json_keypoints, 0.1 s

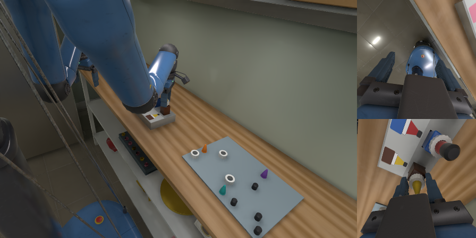R 477 118 102, 0 0 -100, 79 61 0, 41. L 227 449 116, 3 4 -100, 66 -75 -1, 94. Base. Camera 14 -504 555, 55 61 -57, 79 -61 10
{"right": {"points": [476.9, 118.1, 222.2, 453.0, 99.6, 102.1, 500.9, 136.7, 102.2]}, "left": {"points": [223.6, 445.0, 235.6, 264.0, 406.2, 115.1, 189.2, 492.2, 116.3]}, "base": [0.0, 0.0, 0.000]}

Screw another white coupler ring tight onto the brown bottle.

{"right": {"points": [477.1, 118.2, 222.9, 457.8, 103.5, 102.9, 496.5, 132.9, 102.9]}, "left": {"points": [223.7, 444.8, 235.6, 264.1, 406.1, 115.1, 189.3, 492.1, 116.3]}, "base": [0.0, 0.1, 0.000]}
